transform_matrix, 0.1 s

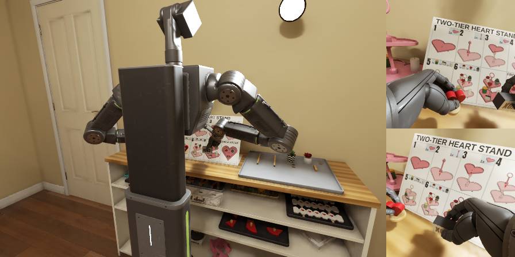R 390 -17 104, -5 49 -87, 100 5 -3, 18, tips 13 24 104, 20 53 105, 5 54 105, -9 35 47, -18 35 43. L 372 126 98, 30 -71 -64, -92 -38 -1, 9, tips 13 -26 104, 20 -48 105, 6 -49 105, -9 -36 47, -19 -35 43. Base. Camera -624 -359 463, 90 38 -22, 39 -92 -2
right matrix: -0.030 0.998 -0.054 0.390 0.867 0.053 0.495 -0.017 0.497 -0.032 -0.867 0.104; gripper: 0.018; thumb: 0.013 0.024 0.104; index: 0.020 0.053 0.105; middle: 0.005 0.054 0.105; ring: -0.009 0.035 0.047; little: -0.018 0.035 0.043
left matrix: 0.231 -0.925 0.302 0.372 -0.593 -0.380 -0.710 0.126 0.771 -0.015 -0.636 0.098; gripper: 0.009; thumb: 0.013 -0.026 0.104; index: 0.020 -0.048 0.105; middle: 0.006 -0.049 0.105; ring: -0.009 -0.036 0.047; little: -0.019 -0.035 0.043
base: 0.000 0.000 0.000

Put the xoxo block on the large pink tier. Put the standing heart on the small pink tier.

right gripper: 0.003; thumb: 0.013 0.036 0.101; index: 0.019 0.046 0.103; middle: 0.006 0.049 0.103; ring: -0.009 0.036 0.047
left matrix: 0.231 -0.925 0.302 0.372 -0.594 -0.380 -0.709 0.126 0.771 -0.015 -0.637 0.098; gripper: 0.000; thumb: 0.014 -0.039 0.101; index: 0.019 -0.041 0.103; middle: 0.005 -0.043 0.103; little: -0.018 -0.035 0.043
base: 0.000 0.061 0.000
